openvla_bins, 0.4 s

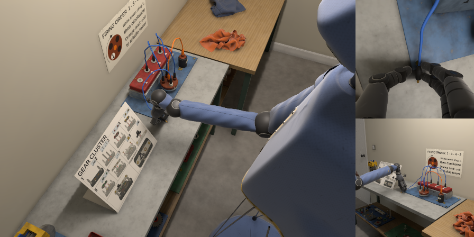R -95 -1 1671, -2 38 93, 63 -71 31, 21, tips 0 -19 177, 15 24 178, -15 26 178. Base. Camera 2148, -1 -60 -80

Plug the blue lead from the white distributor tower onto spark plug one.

128 128 128 128 128 128 20 128 134 128 128 128 128 128 129 128 128 128 128
